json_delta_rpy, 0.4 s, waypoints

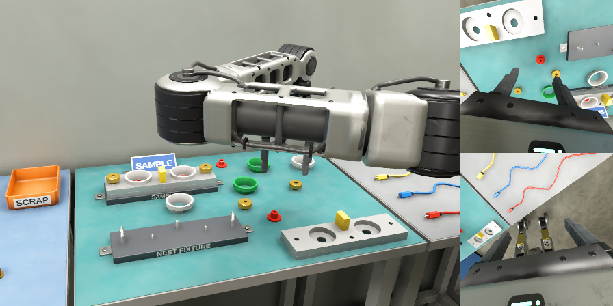R 388 -110 279, 0 0 -100, 0 -100 0, 110. L 345 361 120, 0 0 -100, 0 100 0, 70. Base. Camera -422 438 491, 91 4 -41, 6 -100 4

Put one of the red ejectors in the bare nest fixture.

{"right": {"position": {"x": 0.2, "y": -0.1, "z": 0.0}}, "left": {"position": {"x": -3.5, "y": 12.8, "z": -77.8}, "grip": 0.38}, "base": {"forward": -0.1, "left": 0.0, "turn_left": 0.0}}
